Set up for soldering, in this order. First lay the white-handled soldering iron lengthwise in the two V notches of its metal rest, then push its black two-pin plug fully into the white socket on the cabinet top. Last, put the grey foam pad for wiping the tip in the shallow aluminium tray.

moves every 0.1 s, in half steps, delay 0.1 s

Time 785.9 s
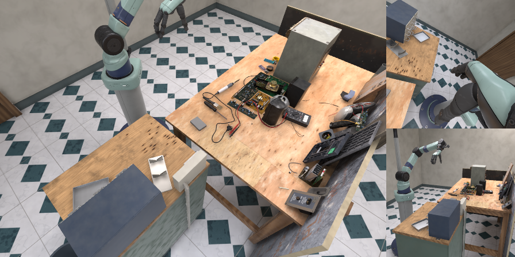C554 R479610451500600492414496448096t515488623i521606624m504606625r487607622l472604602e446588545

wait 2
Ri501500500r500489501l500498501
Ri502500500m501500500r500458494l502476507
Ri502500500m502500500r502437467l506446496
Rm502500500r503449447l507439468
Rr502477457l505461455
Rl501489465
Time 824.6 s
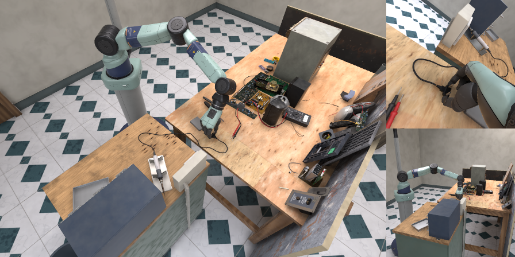C554 R522705391508599493434500425013t515527625i515565626m507544574r490540566l479539560e482634495

Rt501514496i502486496m500500497r500500497
Rt501514496m500500497r500500497l501501497
Ri502486496m500500497r500500497
Rm500500497r500500497l500500498
Rm500500497r500500497l500500498
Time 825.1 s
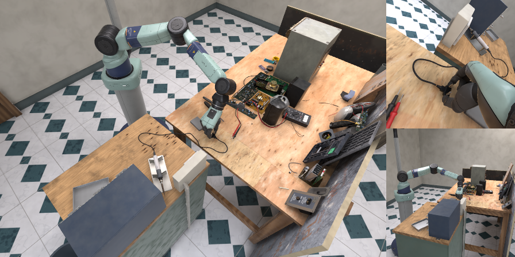C554 R522705391508599493434500425012t515528624i515565626m507544569r490540561l479540555e482634495

hold
Rm500500497r500501498l500501498
R501498502
R501470502m500500497r499501498l500501498e494470494
R500436500e487448494
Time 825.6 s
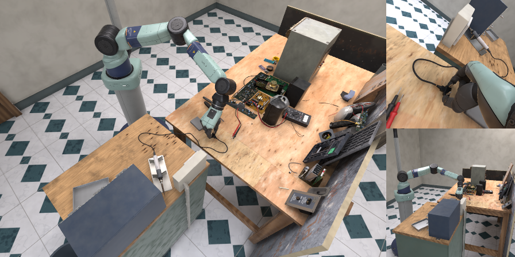C554 R522704391508599493434500425012t515528624i515565626m507544564r490541558l479541552e482633495

R492412494e485436492
R479410488503500501500m500501499r500502499
R452428475506500505500
R425450461507502508500
R399472448510502512500
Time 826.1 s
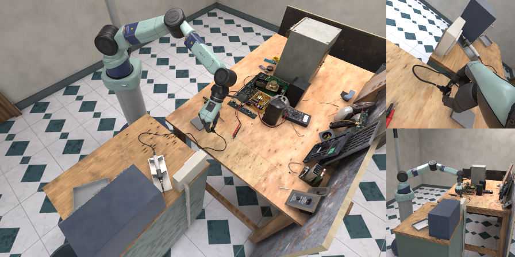C554 R517689388506600495434500425012t515528624i515565626m507545562r490543556l478541551e479622493

R382486439511502513500
R372494434512502513500
R371498432512502513500e480476445
R379502431512504513500e480484437
R396512430511502513500
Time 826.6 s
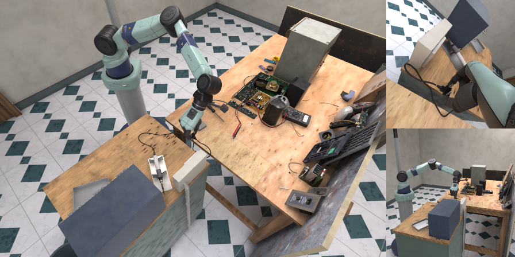C554 R493688375498600503432500426012t515528624i515565626m507545562r490543556l478541551e476618484

R428526431511502513500
R457538432511502513500
R486552431511500513500
R502556434510500512500
R506544452
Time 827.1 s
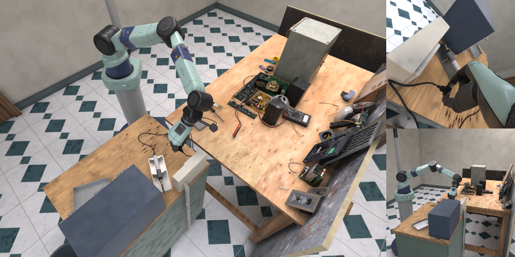C554 R484695362489599510432500427012t515528624i515565626m507545562r490543556l478541551e474626468

R504526473
hold
hold
hold
hold
R510488491t501512497i502488496
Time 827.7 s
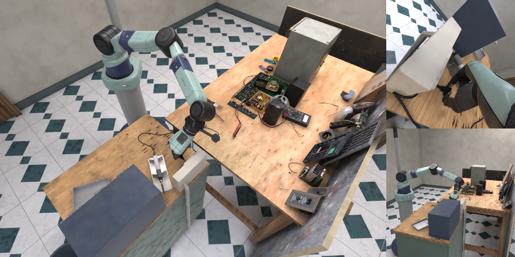C554 R485698359487599512432500427012t515528624i515565626m507545562r490543556l478541551e472630463

R517474482t501510498i502489497
R522462476499500498500t501509498i501490497
R522458478i501491498
R521456481496500495500t501508498i501492498m500500501
R518456484491500490500r500500501l500500501
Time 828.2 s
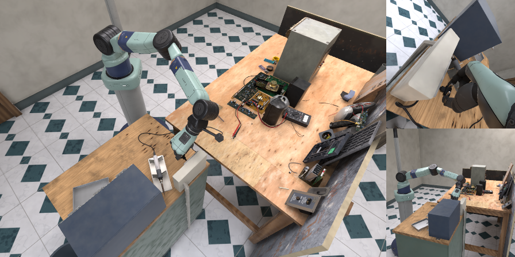C554 R488692355488599511432500427013t514527624i515565626m507545562r490543556l478541551e471630459

R513454488483500480500m500500502
R510454491474500472500t501507499i501492498r500500501
R505456496465500463500m499499502r500500501e517430581
R502460499456500455500l501499501e518426595
R502466499453500450500e514432596
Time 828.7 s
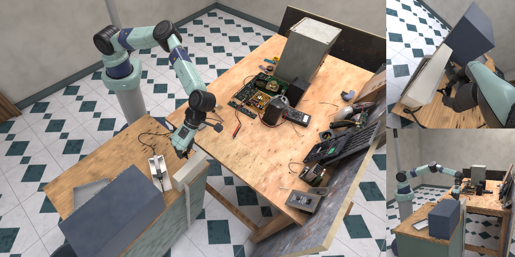C554 R491683353507600494432500427012t515528625i515564625m506544565r490542558l478541552e472620468

R502472499450500449500i501493498m500500501r500500501e512446591
R502476499450500449500e509458581
R502480499450502449500e508470571
R505486494450502449500
R508492491453502452500
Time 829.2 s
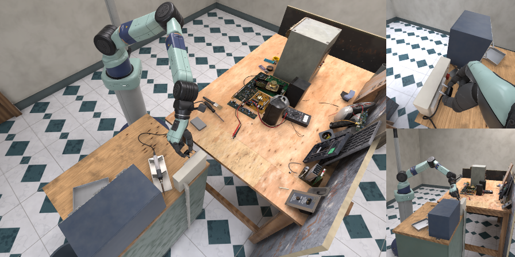C554 R493678351540584464432500427011t515528625i515564625m506544565r490542558l479540553e473612483

R508496491466500465500
hold
hold
hold
hold
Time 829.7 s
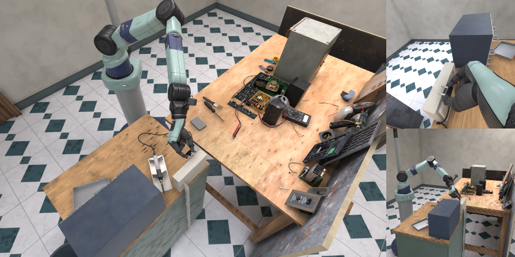C554 R494677349552571452432500427010t515529625i515563625m506544565r490542558l479540553e474611485

hold
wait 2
Rt501507498i501494499m500500501l500500501
R499500503t501512496i502489497
R489500512501500502500t501516495i502485495m500501499r500500499l500501499
R479502521504500505500i502484495m500501498r500500498
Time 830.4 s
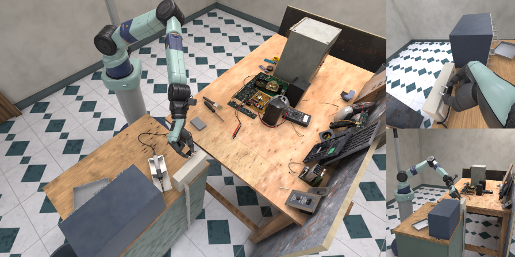C554 R494677350552571452432500427006t515532624i516562625m506544566r490542559l478540554e474611486

R472506526506500506500t502514496l500501498
R471512526507500508500m500500498r499501498
R479524519509500508500
R489540512509500510500l500500499
R497552503510500512500
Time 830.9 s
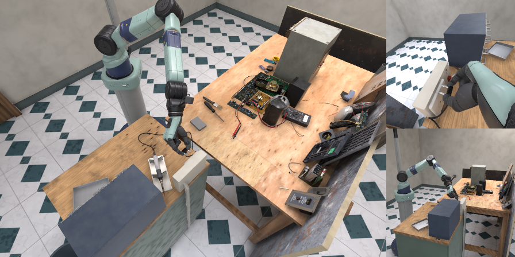C554 R490680354549575455432500427008t515531624i515563625m506545563r490543556l478542551e473609488

R502558499510500512500
R503558497510500512500
R503558497509500510500
R501542497
hold
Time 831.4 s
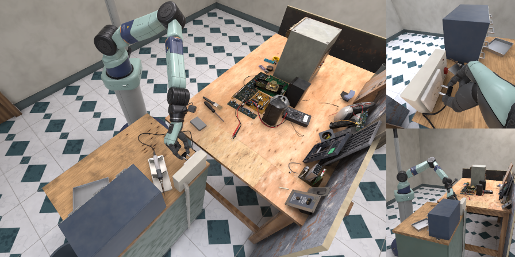C554 R490691354543581460432500427011t515528625i515564626m506545563r489543556l478542551e475616485

R500510500503500501500
hold
hold
hold
R503498497501500502500t502522492i504479492
R506498494503500503500t503529489i505473489
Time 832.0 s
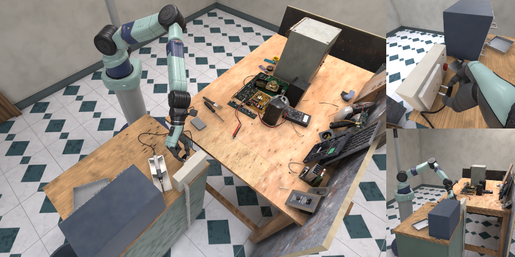C554 R490693354542582461432500427011t515528625i515564626m506545563r489543556l478542551e476616484

R510496491504500505500t503530489i505472488
R510496491504500505500
R508496493504500505500
hold
hold
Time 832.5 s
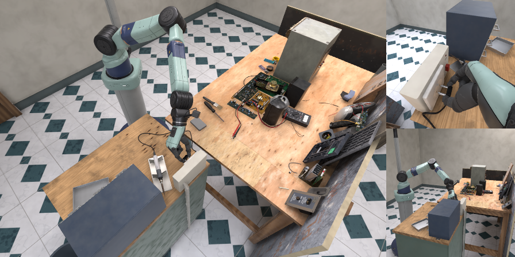C554 R491692353540584463432500427011t514528625i517564626m506545563r489543556l478542551e476618483

hold
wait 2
R501500497
hold
R503500495
R505500494t505530489
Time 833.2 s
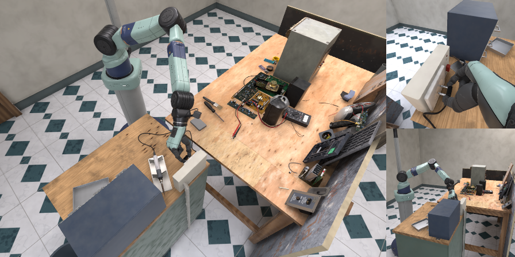C554 R492692352539584463432500427011t514528625i517564626m506545563r489543556l478542551e476618482

R506500494
hold
hold
hold
R503498497
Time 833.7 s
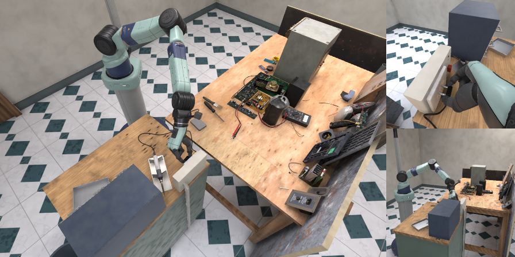C554 R492692351539584463432500427011t515528625i517564626m506545563r489543556l478542551e476619482

R507498496
R511498494
R513498494
R515498493t506530489
R517498493499500498500
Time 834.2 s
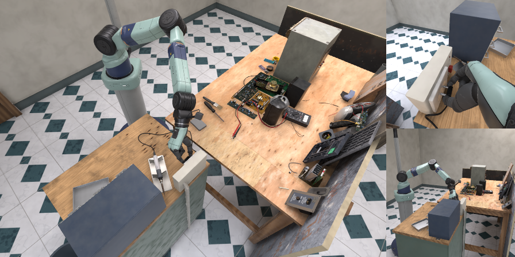C554 R493692351539585463432500427011t513529624i517564626m506545563r489543556l478542551e476620481

R515500495
hold
hold
hold
R504500501t507526490i503475490m500501500
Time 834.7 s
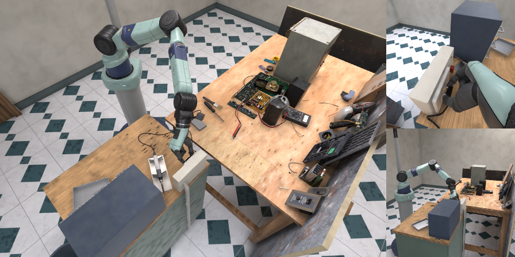C554 R494692350539584463431500427011t514529624i516564626m506545563r489543556l478542551e476621481

R500500500t505518494i501483494
R498500501t502506499i501494499m500499500
R498500501t499499500i501501500m500499500
Rt499497500i501503500
Rt500496500i501505500
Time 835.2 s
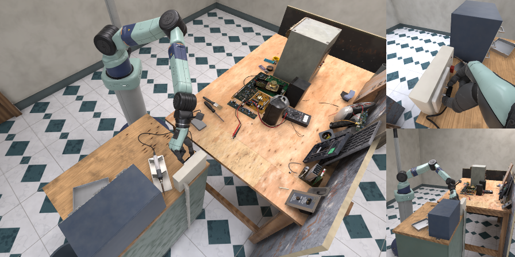C554 R494692350539584463432500427014t514526625i516566626m506544563r489543556l478542551e476620481

Rt500494500i500507500m500499505r500498503l501499504
Rt501496500i500505500m500498507r500499503l500499503
Rt501499500i499502500m500499507r500498507l501498506
R499500503i499499500m500501506r500500504l500500503
R488502510494500494500m500501504r500500503l500500503
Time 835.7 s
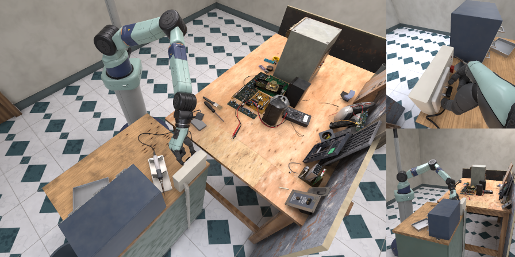C554 R494692350539584463432500427021t515522625i515572626m506543571r490541562l478540556e476620481

R478506522488500487500t500501500m500501503r500500502l500500502
R465508530482500483500
R464508532481500481500r500500502
R472506526485500486500r500500502l501500501
R484504516
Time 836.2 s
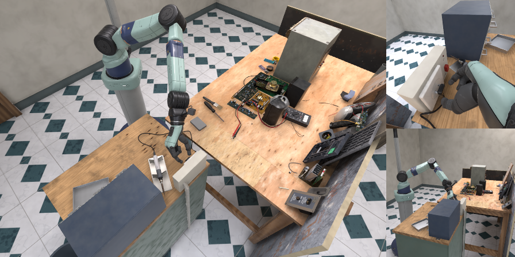C554 R489693355548576456432500427020t515522625i515571626m507544574r490541565l478540558e475615486

Rr500499501
R499500503499500498500t500506500i500493500l500499501
R500500500
Rt500506500i500493500
Rt500506500i501493500
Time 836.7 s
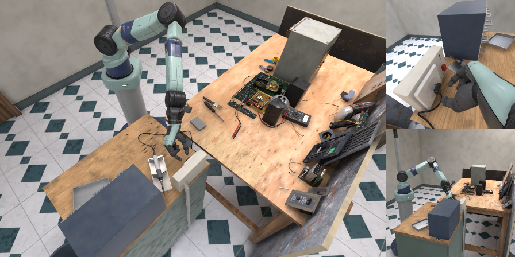C554 R488693355549574454432500427011t515528625i515565626m507544574r490540566l478539560e475614486

Ri501493500
Rt500505500i501493500
Rt500506500i501493500
Ri501493499
Rt499506500i500494499
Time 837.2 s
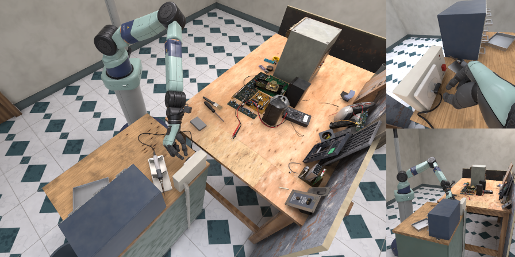C554 R488693355549574454432500427000t515536625i517554626m507544574r490540566l478539560e475614486

Rt500506499
hold
Rt501506498i501494498m500500499r500500499l501500499
Rm500500497r500500497l501500497
hold
Rm500500497r500500497l501500498
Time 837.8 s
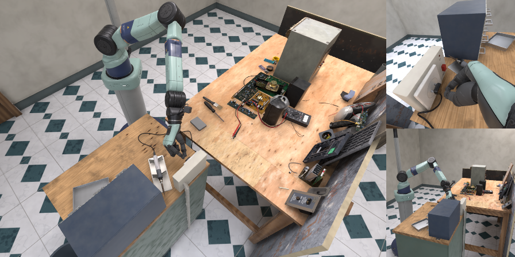C554 R488693355549574454432500427000t515540624i517551626m507544573r490540565l479539559e475614486

Rm500500497r500501498l500501498
Rr500501498
Rt500504499
R506500494i501496499
R513500489
R519500486
R519500486
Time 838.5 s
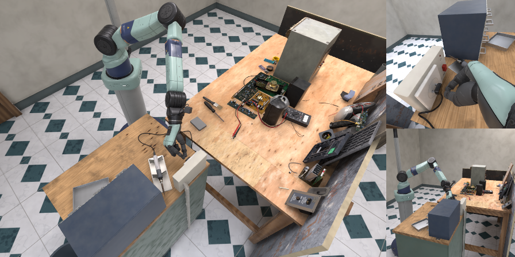C554 R489693354549574455432500427000t515540625i517551626m507544568r490541561l478540555e476616486

R517500488t500504498
R517500488
R522500489
R525500486t501506498i501495498m500500499r500501499l500501499
R529500485r500501498
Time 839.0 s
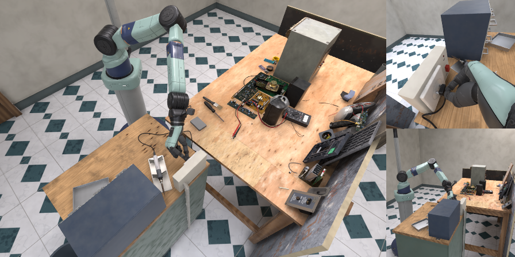C554 R491693353548575455431500427000t514539624i517550625m507544568r490541561l478540555e477618485

R532500483m500500498
R532500483t501507498l501500499
R531502486i501494498
hold
hold
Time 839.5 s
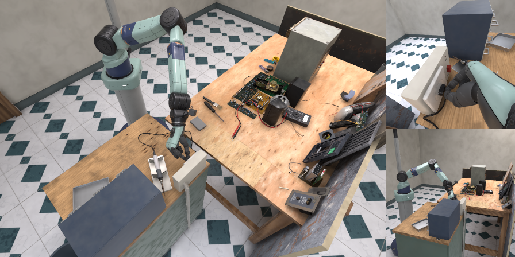C554 R492693352547575454431500428000t515540624i517550625m507544566r490542559l479541554e477620485

R513500500
R499496511t501504499i501497499m500500502r500500501l500500501
R486488523499496498500t501500500i500503500m500500505r500500503l501499504
R476478535503498503500t500495501i499506500m500500506r500501504l500499503
R470454550509500510500t500492500i498510500m500500506r500499505l500500503
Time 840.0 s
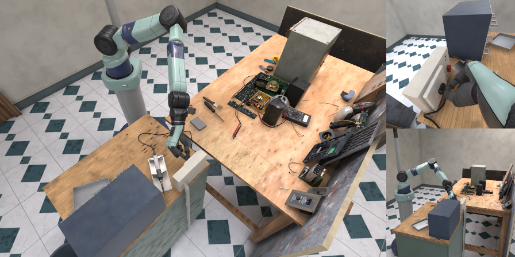C554 R491692355548575455432500427000t515539624i517554625m507544571r490542562l479540557e476616487

R476432562513500515500t500495500i499506500r500498504l500500502e480438557
R488426575518502517500t500492500i499509500e483444571
R500436586519504519500t500495500i499505500
R517458600518506517500t500491500i499509500l500499501
R529478610516508516500t500495500i500504500
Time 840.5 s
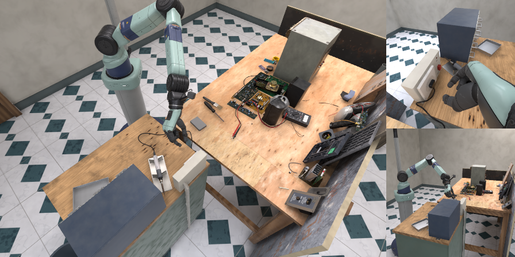C554 R488680369539584462431500428011t515529624i515565625m507544574r490540566l479540559e473607500

R542496619515510514500t500492500i500508500
R548506623515510514500t500496500i500504500
R551510627515512514500t500492500i500509500
R553512626515512514500t500496500i500504500
R551516620512512513500t500491500i500508500e496526579
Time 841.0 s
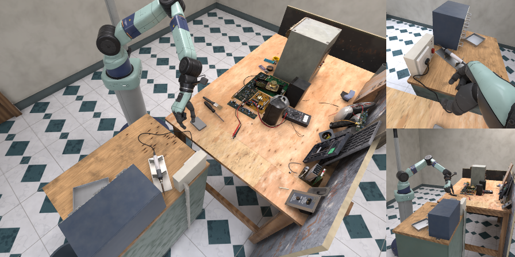C554 R496680393529590469426500433026t514519624i515576626m507544574r490540566l478539559e474612519

R546522611512510511500t501495500i500504500
R537536591509508510500t501492500i500507500
R528550567509506508500t500496500i500504500
R517566539t500494500i500506500
R509572520
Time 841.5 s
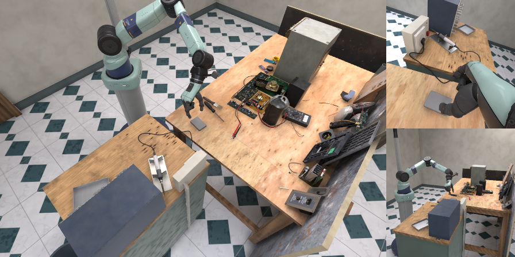C554 R503688410522594473422500437039t515510624i515583626m507544574r490540566l478539559e474617529

R502556508
R501534502
hold
hold
hold
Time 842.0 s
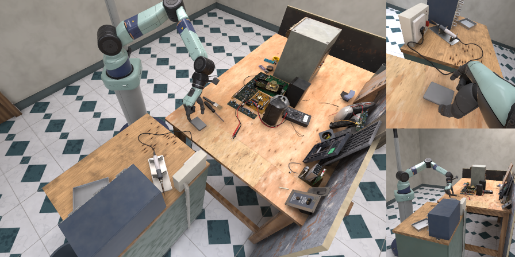C554 R503695411522594473422500437042t515508624i515586626m507544574r490540566l478539559e476621529

hold
R506522494
R511542488e510514478
R514556483e513512469
R512552486e511510469
R509536489e508508479
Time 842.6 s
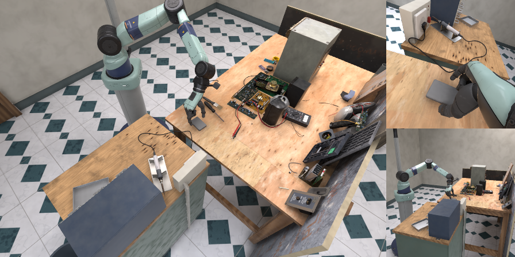C554 R505702409521594473422500437042t515508624i515586626m507544574r490540566l478539559e477623525

hold
hold
Rt500507500i500495500
Rt500513500i500489500
Ri500489500
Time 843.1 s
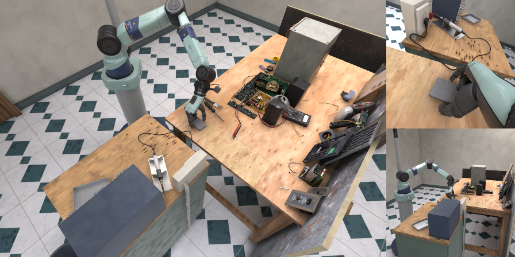C554 R505704408522594473422500437034t515513624i515581626m507544574r490540566l478539559e478624524

Rt500502500i500498500
Rt501505499i501495499m500500497r500500498l501501498
Rt501505499i501495499r500500497
Rt500506499m500500497l501500497
Rt500505500i500496500m500500497r500500497l500500498
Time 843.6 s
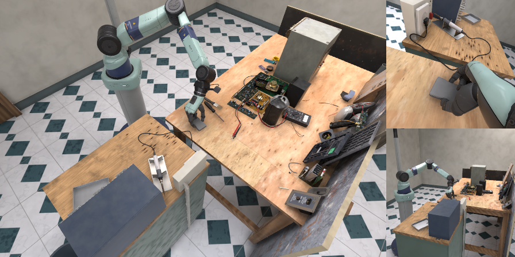C554 R505704408522594473422500437023t515521624i516574625m507544571r490540563l479539557e478624524

Ri500496500m500500497r500500497l500500498
Rt500504500i500496500m500500497l500500498
Rt500505499i500495499m500500497r500501498l500501498
Rt500504500i500496500
Rt500502500i500498500m499500500r500502499
R500494500i500499500m500500502r500501501l500500501
R500460500m500500503r500500502l500499502
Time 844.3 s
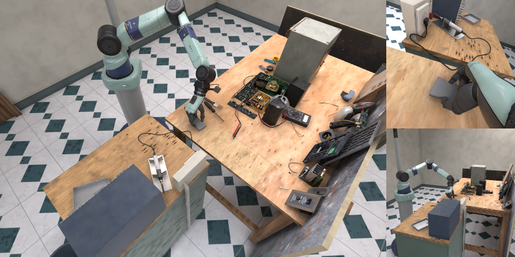C554 R505704408522594473422500437020t515523624i515572625m506544567r490541560l479541554e478624524

R500420500m500500503r500499503l500499503
R497390497
R489380493t500501500m500500502
R475392481500502500500m500500502r500500501l501500501
R457408465500504500500e479444481
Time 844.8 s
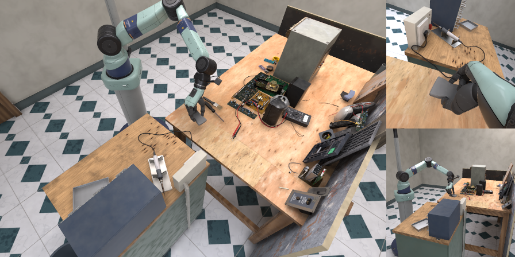C554 R505688408522594473422500437020t515523624i515572625m506544571r490540563l478540557e474614525

R432434444500508500500r500500501e485452465
R409456426500510500500i500499500m500500501l500500501
R389476409500510500500
R378488400500512500500r500500501
R370494395500512500500
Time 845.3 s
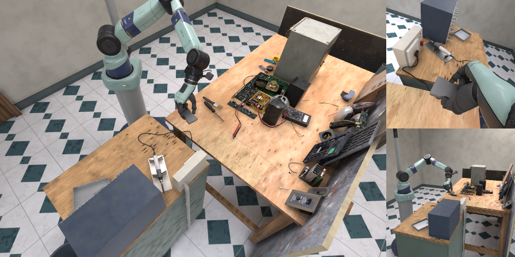C554 R490677395520594473419500441021t515522625i515573625m506543572r490540564l479539558e472607515

R367496393498512501500
R365498394498512501500
R365498394498512501500e487482395
R365500394500514500500
R365498394500514500500
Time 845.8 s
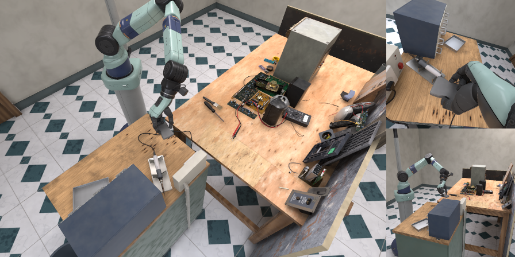C554 R464676374518594471415500448021t515522625i515573625m506544573r490540565l479539558e471603496

R367498393500512500500
R367498391498512501500
R365500392500512500500
R365500392500512500500
R365498392500512500500e446506377
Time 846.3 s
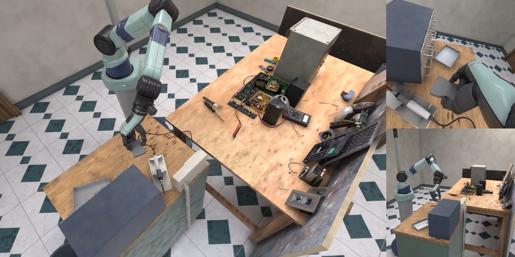C554 R438676353515594470411500455021t515522625i515573625m506544573r490540565l479539558e465603472

R365498394498512501500e440512378
R365498394498514501500e435516380
R368500395498514501500e431524381
R376508401500512500500e431532388
R390520411500510500500
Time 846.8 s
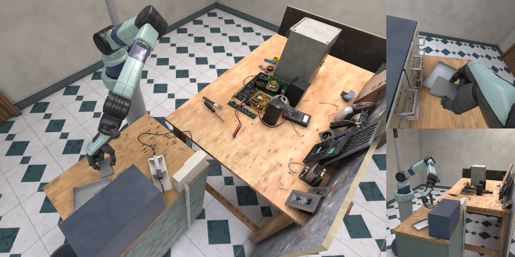C554 R413676331512594468407500463021t515522625i515573625m506544573r490540565l479539558e453607448

R412542429500508500500
R436564449
R461588470
R481598485497502499500
R492578494
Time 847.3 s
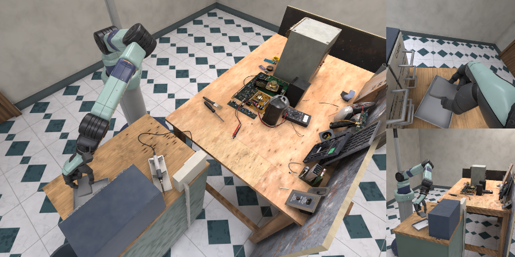C554 R398687320511594468405500467021t515522625i515573625m506544573r490540565l479539558e446617436

hold
hold
hold
R500502500
hold
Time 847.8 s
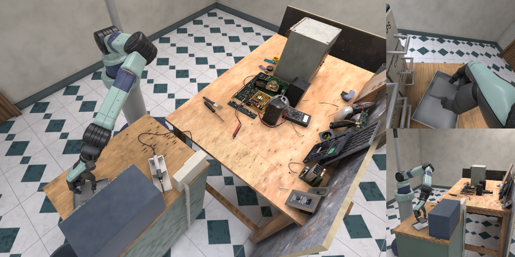C554 R397694319511594467405500468021t515522625i515573625m506544573r490540565l479539558e447620434

R500504500
R501522502
R501542502
R501552502
R500548500t500501500
R500532500t500499500i500501500m500500501
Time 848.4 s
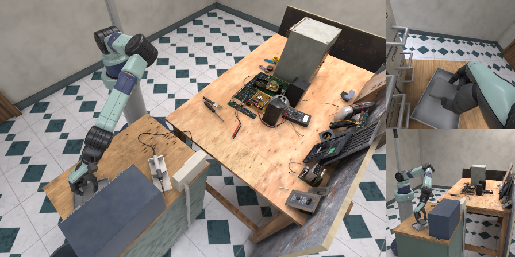C554 R398699319511594467405500468021t515522625i515573625m506544573r490540565l479539558e447622434

Rt500494500i500505500r500500501l500500501
Rt500491500i500507500m500500502
Rt500492500i500506500m500500501
Ri500504500
hold
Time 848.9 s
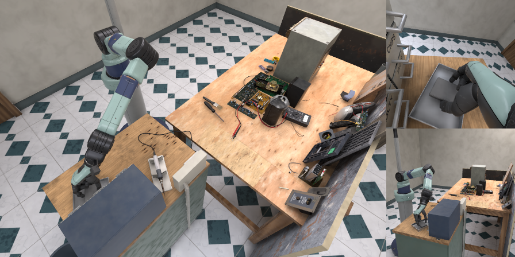C554 R398703319511594467405500468034t515513625i515580626m506543574r490540566l479539559e448625433

hold
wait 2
R501470502
R499440504t500498500i500502500e495460512
R500410519e498436528
R498398534t500495500i500504500
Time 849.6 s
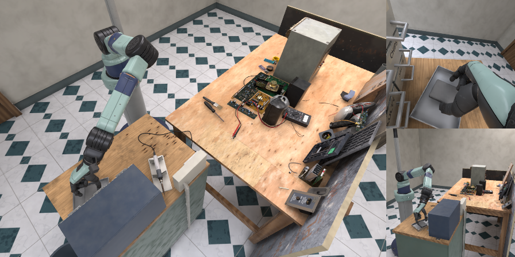C554 R398698319511594467405500468037t515511625i515583626m506543574r490540566l479539559e448623434

R499390555
R498386568t500494500i500505500
R498382578i500504500
R496388579
R498418559
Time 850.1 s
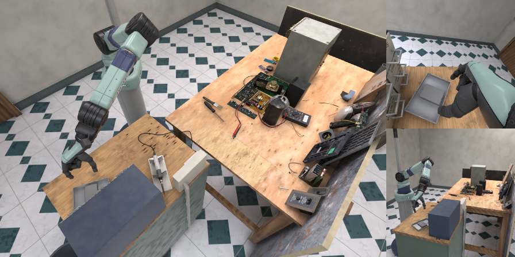C554 R397674332511594467405500468047t515504625i515589626m506543574r490540566l479539559e450603448

R498454534
hold
hold
hold
hold
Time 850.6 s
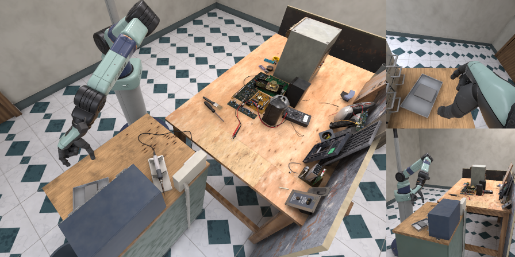C554 R397668337511594467405500468048t515504625i515589626m506543574r490540566l479539559e450599452

hold
hold
hold
hold
hold
